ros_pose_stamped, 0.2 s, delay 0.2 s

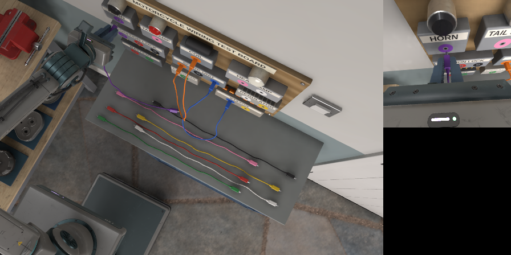R 677 132 358, 79 -2 -61, -2 -100 1, 11. Base. Camera 398 -256 1335, 14 7 -99, 45 -89 0
pose: {position: {x: 0.6769, y: 0.1324, z: 0.3576}, orientation: {x: 0.898, y: -0.010, z: 0.441, w: 0.008}}
gripper: {position: 0.0113}
base: {forward: 0.0000, left: 0.0000, turn_left: 0.000}

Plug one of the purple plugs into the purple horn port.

pose: {position: {x: 0.6948, y: 0.1334, z: 0.3543}, orientation: {x: 0.898, y: -0.010, z: 0.440, w: 0.009}}
gripper: {position: 0.0002}
base: {forward: -0.0001, left: 0.0000, turn_left: 0.000}
